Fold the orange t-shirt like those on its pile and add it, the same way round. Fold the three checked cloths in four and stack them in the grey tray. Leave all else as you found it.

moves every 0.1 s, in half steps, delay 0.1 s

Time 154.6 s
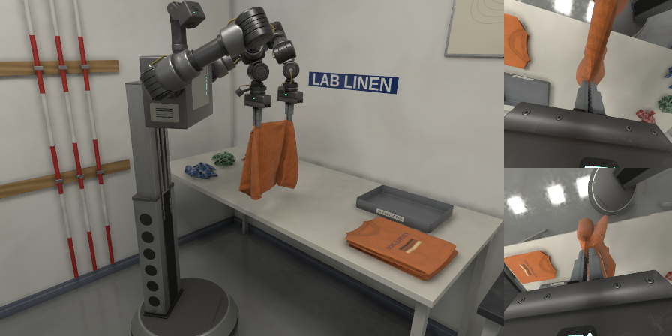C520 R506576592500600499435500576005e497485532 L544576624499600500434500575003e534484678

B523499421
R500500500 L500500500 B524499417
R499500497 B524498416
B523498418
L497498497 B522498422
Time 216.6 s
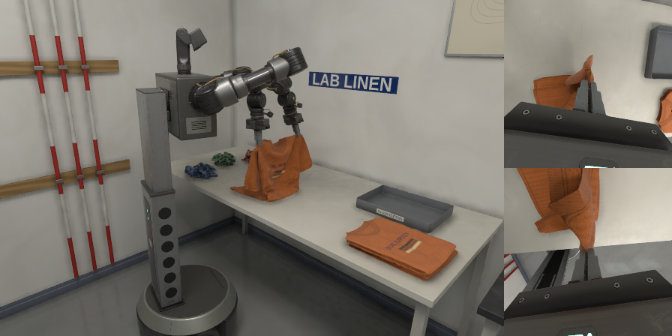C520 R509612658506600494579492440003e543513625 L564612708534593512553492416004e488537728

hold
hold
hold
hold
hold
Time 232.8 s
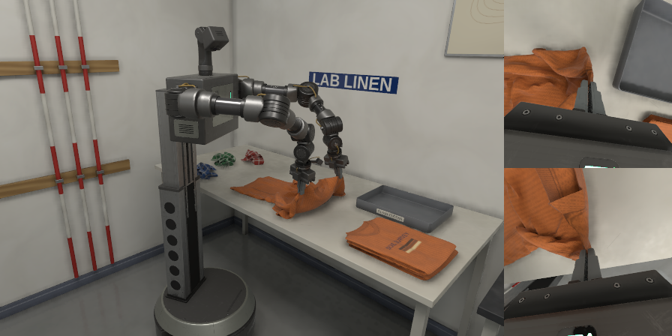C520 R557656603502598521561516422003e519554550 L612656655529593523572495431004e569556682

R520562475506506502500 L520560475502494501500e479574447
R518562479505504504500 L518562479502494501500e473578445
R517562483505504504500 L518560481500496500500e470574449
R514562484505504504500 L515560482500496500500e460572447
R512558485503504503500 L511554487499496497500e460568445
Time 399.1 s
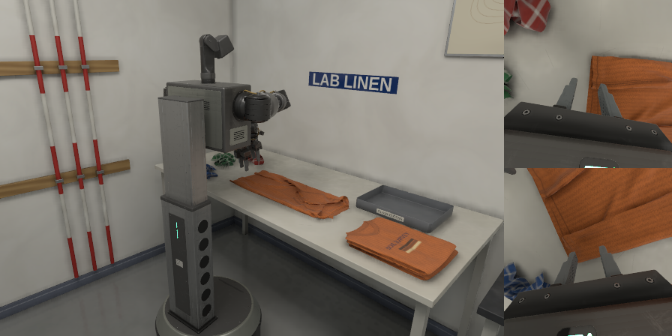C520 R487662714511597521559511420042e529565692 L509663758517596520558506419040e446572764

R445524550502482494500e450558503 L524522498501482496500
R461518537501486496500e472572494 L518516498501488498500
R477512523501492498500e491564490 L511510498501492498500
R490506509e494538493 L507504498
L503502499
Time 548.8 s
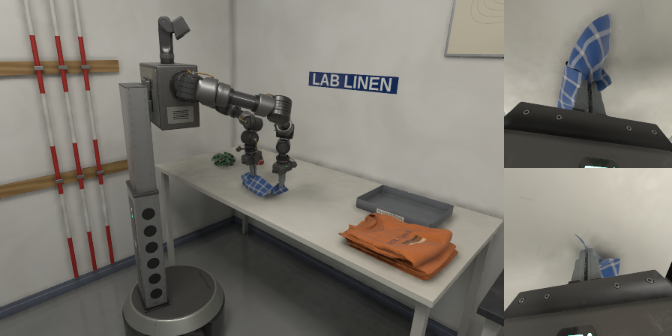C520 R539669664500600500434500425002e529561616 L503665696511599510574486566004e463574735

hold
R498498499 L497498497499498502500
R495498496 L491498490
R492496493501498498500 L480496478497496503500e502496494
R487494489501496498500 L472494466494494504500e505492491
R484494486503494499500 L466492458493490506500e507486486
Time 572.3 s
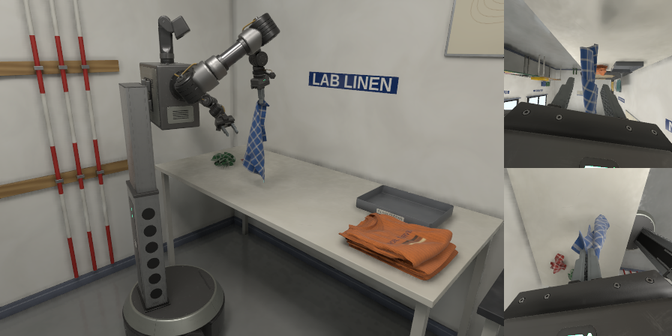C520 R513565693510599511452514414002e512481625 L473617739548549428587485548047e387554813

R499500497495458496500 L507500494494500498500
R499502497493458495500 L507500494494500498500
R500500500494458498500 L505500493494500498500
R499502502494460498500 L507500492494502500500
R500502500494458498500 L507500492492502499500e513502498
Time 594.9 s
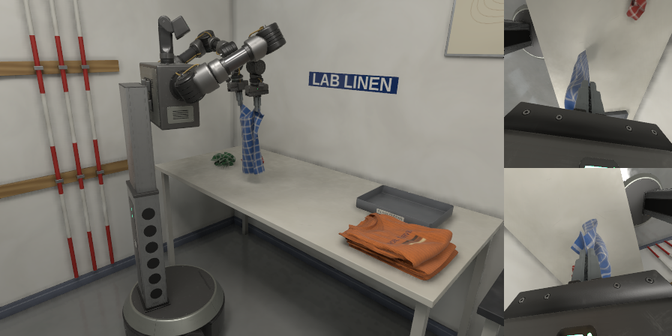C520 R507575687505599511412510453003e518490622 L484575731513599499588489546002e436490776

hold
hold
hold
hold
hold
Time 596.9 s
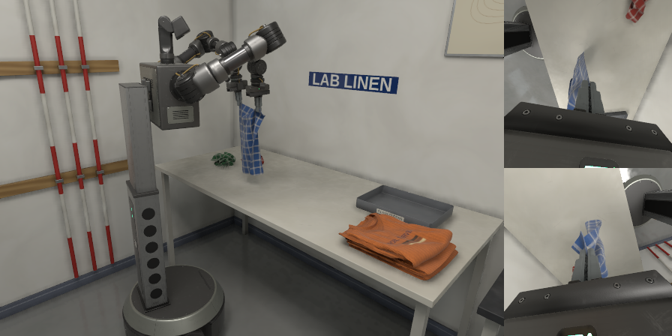C520 R509575685505599511412510453003e518490619 L483575733513599499588489546002e434490778

hold
hold
hold
hold
hold
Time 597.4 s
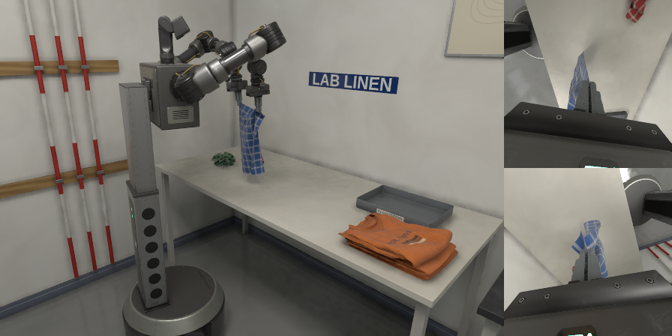C520 R509575685505599511412510453003e518490619 L483575733513599499588489546002e434490778

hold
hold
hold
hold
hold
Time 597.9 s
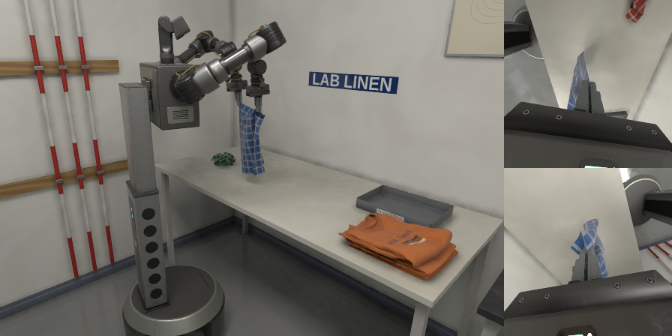C520 R509575685505599511412510453003e518490619 L483575733513599499588489546002e434490778

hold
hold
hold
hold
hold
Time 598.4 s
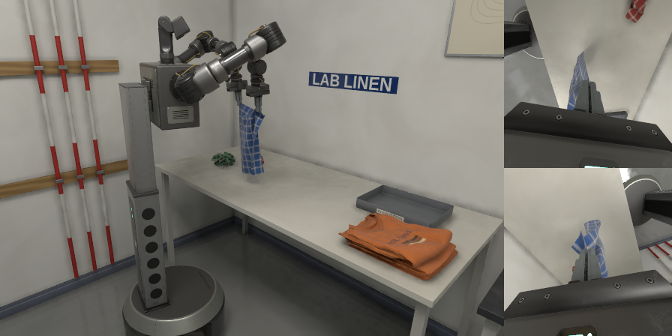C520 R509575685505599511412510453003e518490619 L483575733513599499588489546002e434490778

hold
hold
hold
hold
R505500504501502498500 L505500504
R512502509 L512500509
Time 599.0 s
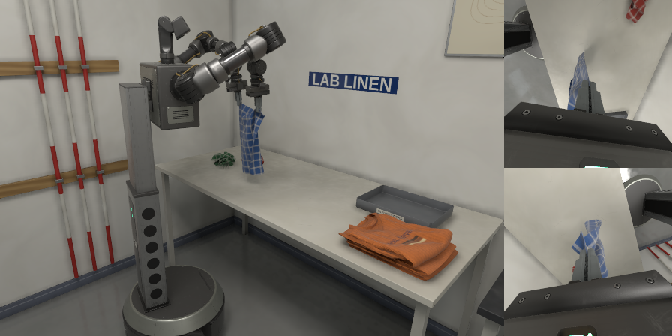C520 R509575685506599511412510453003e518490619 L483575733513599499588489546002e434490778

R525504518501500496500 L525502520501500498500
R537506526504500495500 L536504530504500495500
R551506536505500493500 L549506541505500493500
R559506543505500493500 L556508546505500493500e507506498
R564506545503500492500 L561508550503500492500
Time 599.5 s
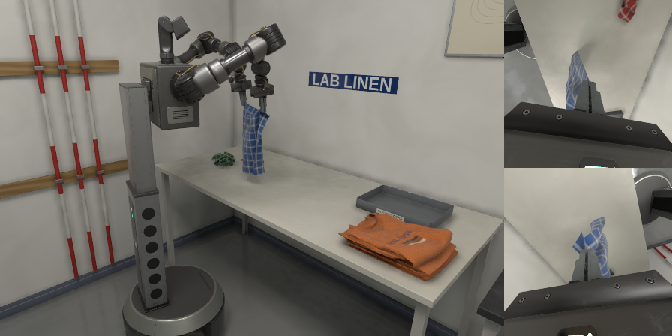C520 R518576691509599513413514453003e519492623 L492576740516599501588486546002e436492778

R564508547505500493500 L561508550505500491500
R564508547505500491500 L560508552505500491500
R564508547505500491500 L561506550505500491500
R564506545505502491500e493510536 L562506551503500491500
R563506544505502491500 L562506551505500491500
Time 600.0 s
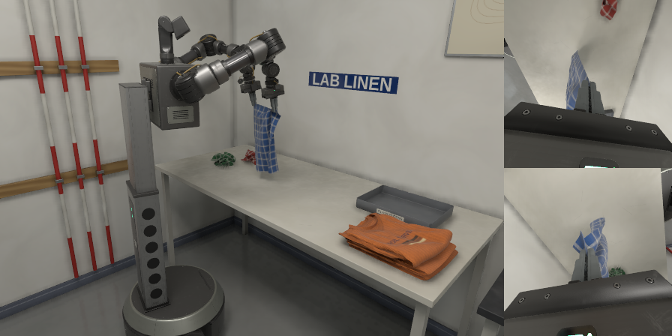C520 R533578702515598516414521454003e519496631 L507578752522598503586479546002e439496778

R563506544505500491500 L560508552505500491500
R564506545505500491500 L561506550505500491500
R564506545505500491500 L561508550505500491500e519514488
R564508547505500491500 L561508550505500491500e523514483
R564508545503500491500 L562506551505500491500e523516483
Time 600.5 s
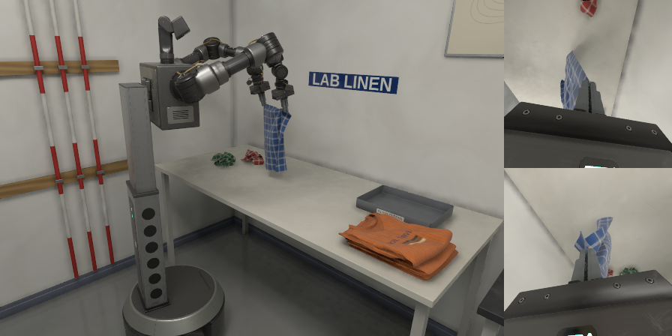C520 R547579711520596519415527455003e518499638 L520580762527596506585473545002e443499776

R563506544503502491500 L561506550505500491500
R556504540503502491500 L554504545505500491500
R547504534505500493500 L543506539
R534504523 L530502528502498494500
R523502513501500496500 L519502518
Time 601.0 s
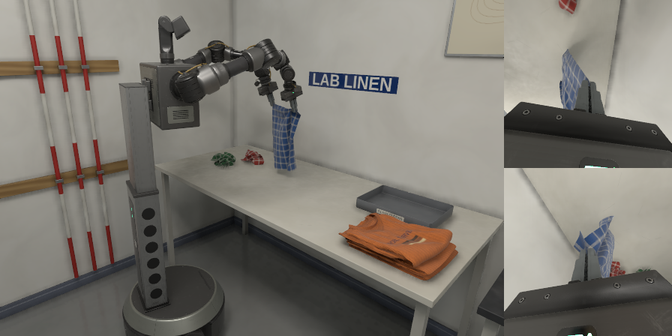C520 R561581721526594522417533455003e515506651 L533581773533594509583467544002e450505771

hold
L501498503
hold
hold
hold
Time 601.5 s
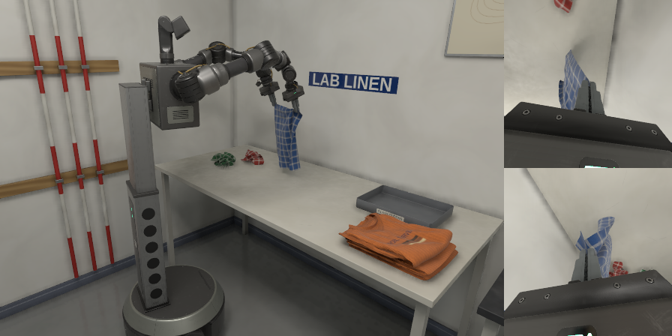C520 R562581722527594522417534456003e514507652 L535581774533594510583466544002e450506770

hold
hold
hold
hold
hold
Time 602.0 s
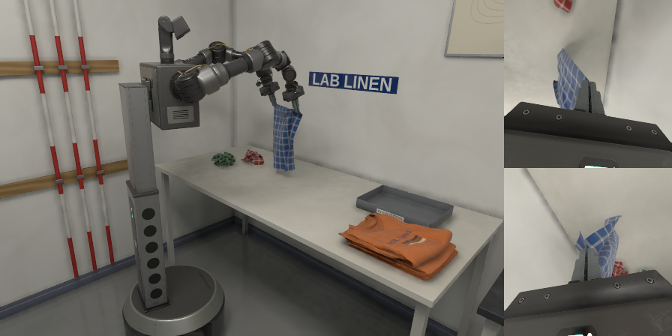C520 R562581722527594522417534456003e514507652 L535581774533594510583466544002e450506770

hold
hold
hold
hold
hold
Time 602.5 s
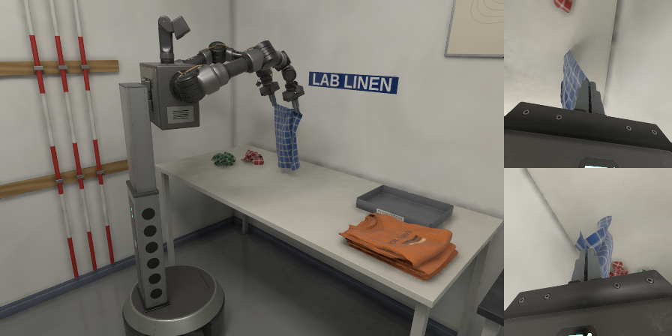C520 R562581722527594522417534456003e514507652 L535581774533594510583466544002e450506770

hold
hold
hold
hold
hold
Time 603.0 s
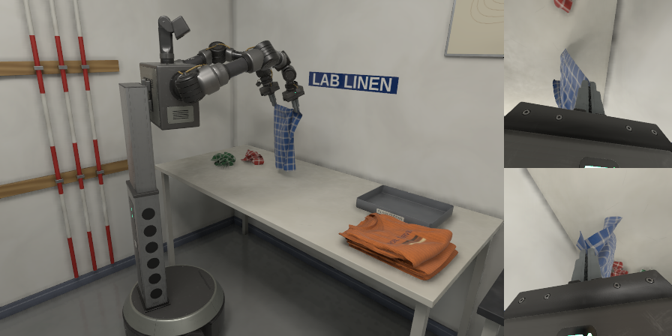C520 R562581722527594522417534456003e514507652 L535581774533594510583466544002e450506770

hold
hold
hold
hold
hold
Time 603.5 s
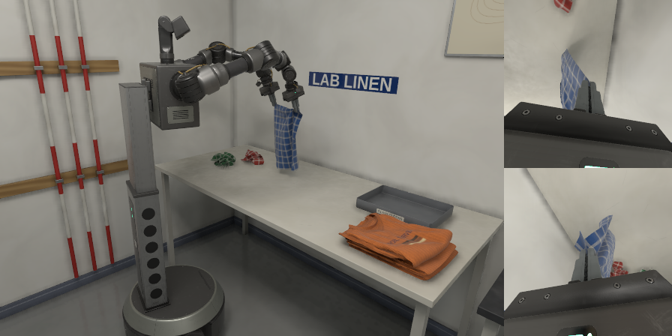C520 R562581722527594522417534456003e514507652 L535581774533594510583466544002e450506770

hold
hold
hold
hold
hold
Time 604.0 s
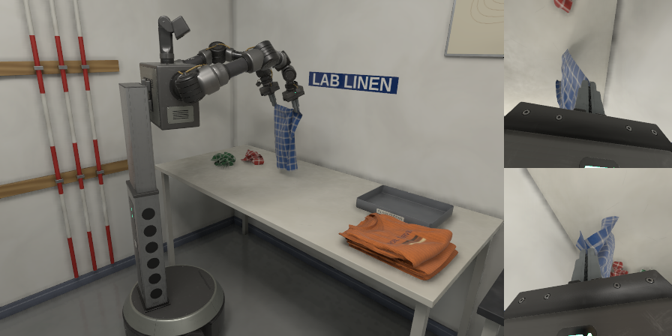C520 R562581722527594522417534456003e514507652 L535581774533594510583466544002e450506770

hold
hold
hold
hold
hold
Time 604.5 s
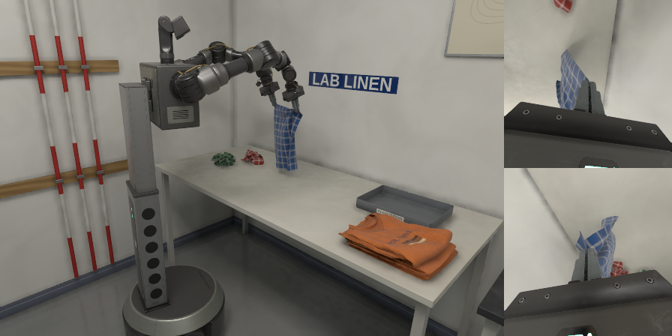C520 R562581722527594522417534456003e514507652 L535581774533594510583466544002e450506770

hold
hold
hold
R497506497 L494506498
R492516493 L489516494
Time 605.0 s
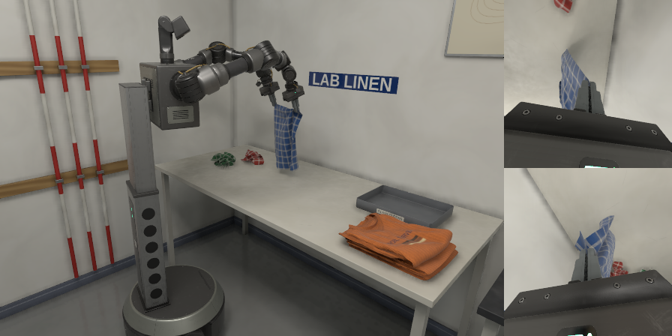C520 R562581722527594522417534456003e514507652 L535581774533594510583466544002e450506770

R481534489 L481534489
R472550483 L472550483
R461564479 L461566477
R455572477e523520472 L456572473500500500500e481524534
R449576475 L451576471
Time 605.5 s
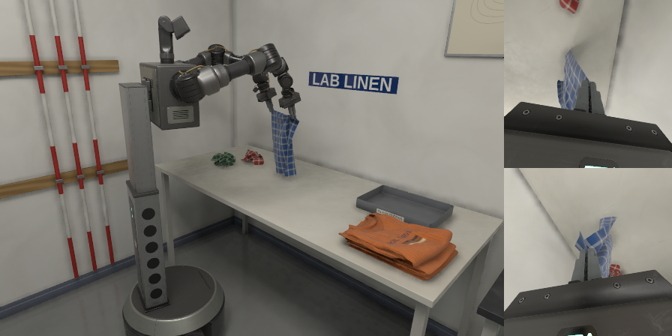C520 R555593719527594522417534456003e519511647 L528593770533594510583466544002e447510777

R448574473 L449574471
R446572474 L446572472501500498500
R446572474503500499500 L447572470
R444572473 L446570472
R442570472e511532493 L444568473e491532518
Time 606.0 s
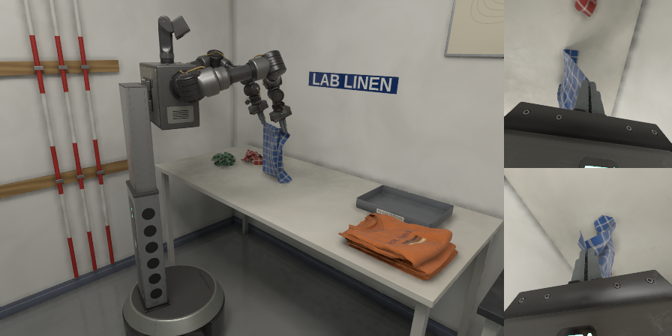C520 R544609714528593523417535456003e522517643 L517609764534593510583465544002e445516782

R440568472 L439568474501500498500e492530516
R440566472501500498500 L440566472e492534516
R439566474 L438568473e492540516
R439566474501500498500 L439566474
R439566474 L439566475501500498500
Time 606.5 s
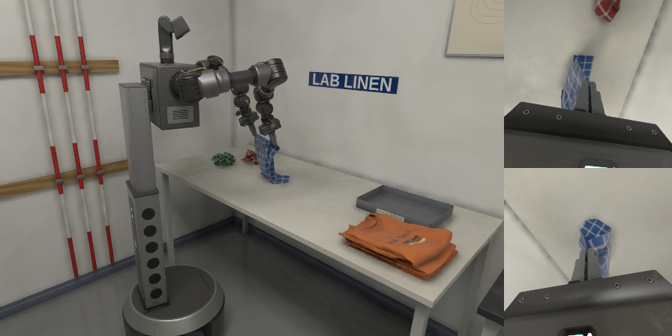C520 R529626707529593523418536456003e524527642 L502626758535593511582464544002e442527787

R440566472501500498500 L439566474
R440564472501500496500 L438566473501500496500
R439564474501500496500 L439564474503500497500
R438564473501500496500e488550526 L437564475504500495500e492566510
R437564475502500494500 L437564475504500495500e486578510
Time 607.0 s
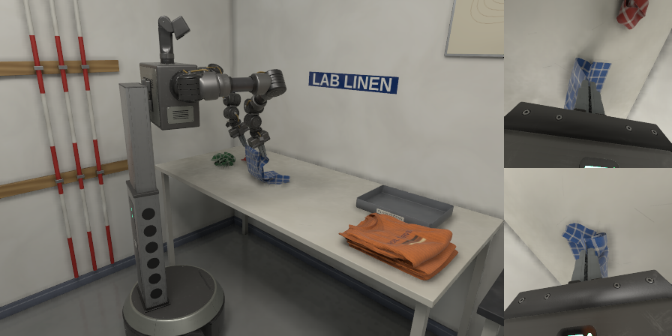C520 R515642701531592524419539457003e524539646 L488642752538592512581461543002e441540789

R435562474505500493500e482564525 L435562474502500494500e484574509
R434560476505500493500e484584513 L437560475502500494500e484572503
R436560472502500494500e481588512 L435560474505500493500e476584506
R438562473502500494500 L436562472505500493500e468592505
R439562475503500492500e472590513 L439564475505500493500
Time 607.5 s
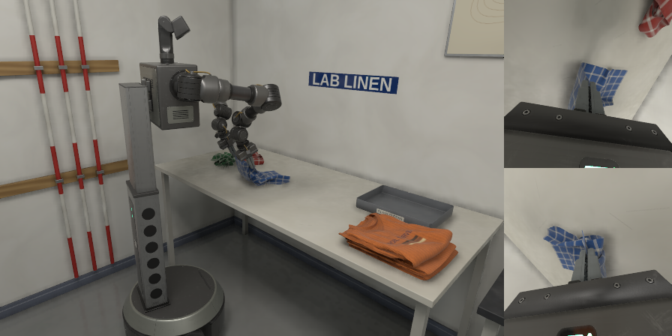C520 R501655695535590526420543458003e520553650 L474655747541590514579457542002e438554790

R440566478505500493500e466598507 L440566478502500494500e454586504
R442568479505500493500 L444568479503502492500e437588509
R447570481505500491500e457594501 L446568478503500491500e428586510
R453564483505500491500e457592491 L453564483506500489500e444566503
R461556486505500491500e462580486 L461556486505500491500e468546495
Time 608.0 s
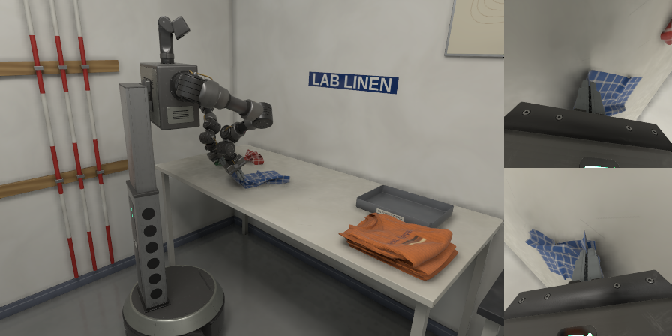C520 R487671691540587529423549459003e512574652 L460671742546587517577451541002e426575791

R473542488503500492500e473556488 L474540490e493526489
R484528492e483536489 L486524493502502494500e509510486
R493514495e493520491 L497512497e512502491
Le506502496
hold
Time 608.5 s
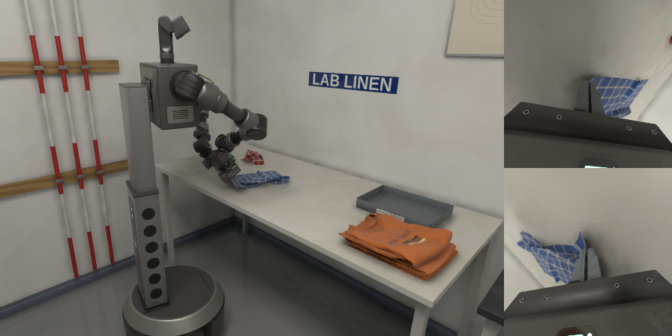C520 R482678689543585531425553460003e506587649 L455679740550585519575447539002e423583789

hold
hold
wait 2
R503502499
hold
hold
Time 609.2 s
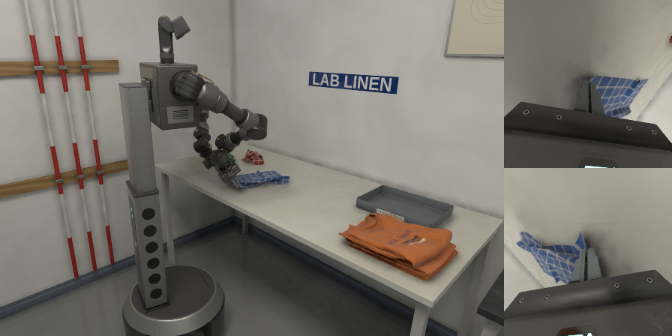C520 R483679689543585531425553460003e506587649 L455679740550584518575447539002e423582789

hold
R500500500502500501510
R500500500502500501505
R500500500500500500513
R498502499
R497502501500500500521
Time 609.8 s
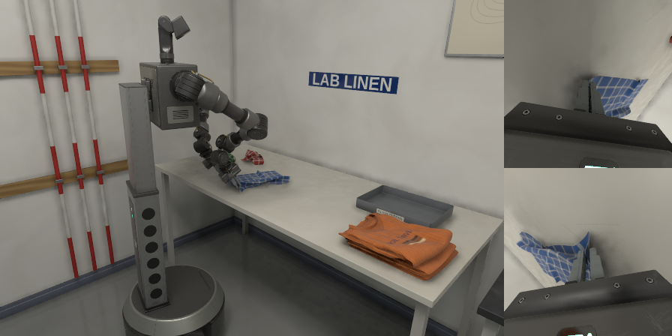C520 R483679689543585531425553460005e506587649 L455679740550584519575447539002e423582789

R500504500
R500504500501500498505e499510491
Re500512489
R498502499500500500500
hold
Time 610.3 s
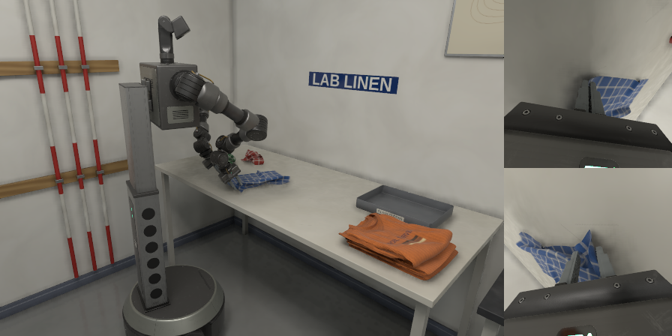C520 R482680689543585531425553460031e506588648 L455679740550584518575447539002e423582789

hold
hold
R499496497499500502500
R498490495497500503500
R496480492495502509500
R493472491491502512500
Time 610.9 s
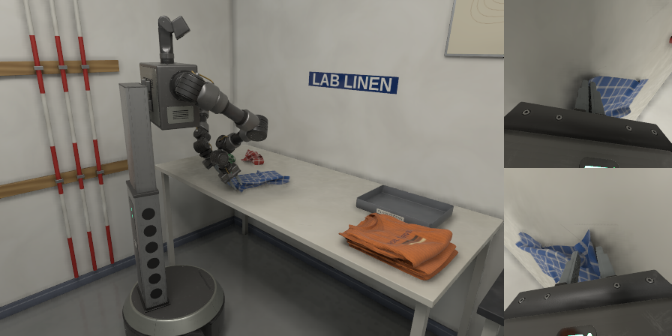C520 R482679688542586530424551459031e507588647 L455679740550584519575447539002e423582789

R495466492488502515500
R495466492487500517500
R502468488484502520500e528452504
R513474483482502521503e534436506
R520478482480502520500e535440498
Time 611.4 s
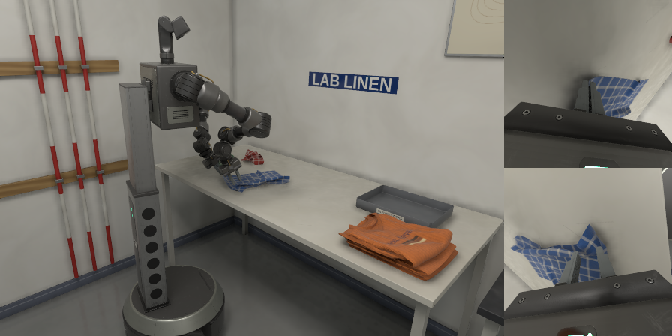C520 R481671686530593521418536456031e512580647 L455679740550584519575447539002e423582789

R524482481482502519500e533456480
R520488486488502515500
R517494489492502510500
R508498495496500505500
hold
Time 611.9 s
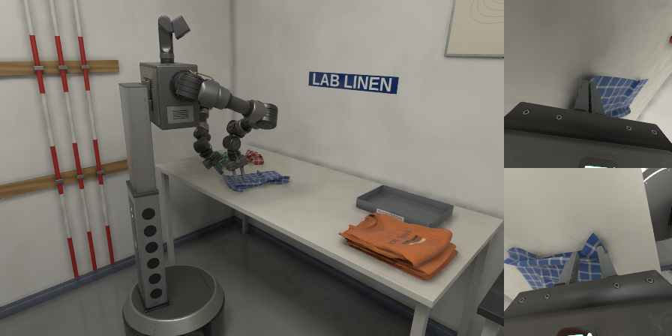C520 R486668682519598510413521455034e518573643 L455679740550584519575447539002e423582789

hold
hold
R498502499500498500500
R498504499497494501500
R499508497497486503500
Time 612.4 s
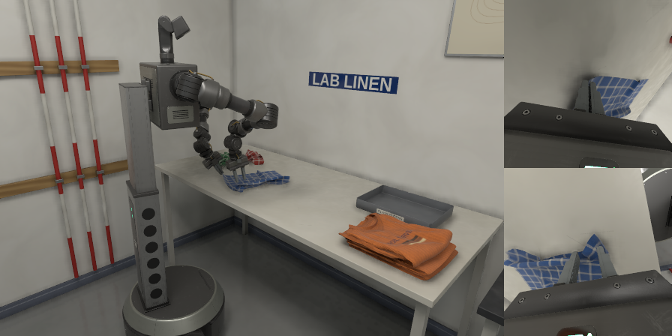C520 R486668682518598510414521454034e518573642 L455679740550584518575447539002e423582789

R499512497494480504500
R498516495493474508500
R498518495492470510500
R498520495492468510500
R498520495493468508500
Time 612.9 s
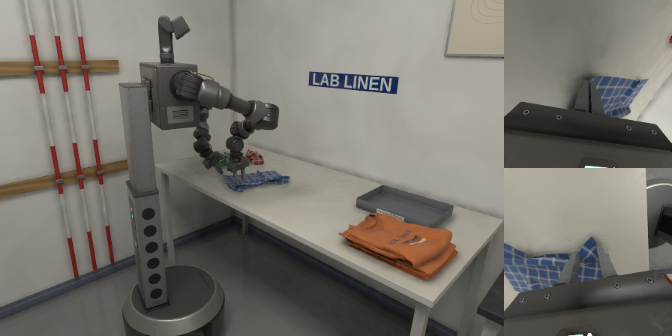C520 R485671682511599508423513437034e518574640 L455679740550584518575447539002e423582789

R497522497491468507500
R497520497491468507497
R497522497490468509500
R499522497492470510500e497498508
R499522497495476507500
